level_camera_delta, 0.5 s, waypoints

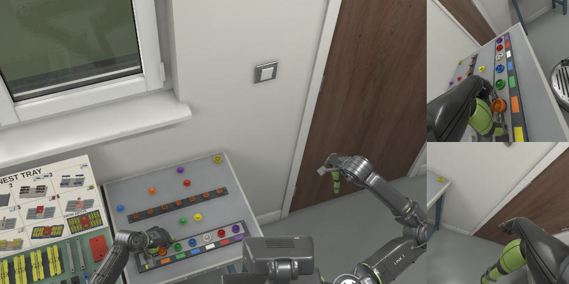R 414 1367 931, 0 100 0, -8 0 100, 96, tips 15 -12 123, 21 106 124, 4 106 125, -13 107 122, -28 104 102. L -176 1588 760, 2 100 1, -77 2 -64, 16, tips 17 -22 107, 18 -62 108, 7 -45 67, -10 -41 60, -22 -40 53. Base. Camera 2406, 0 78 62, 100 0 0

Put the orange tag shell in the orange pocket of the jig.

R500500500500500500500 L503508502500500500496t499499499i501505498m500500500r500499499l500500500 B500500500
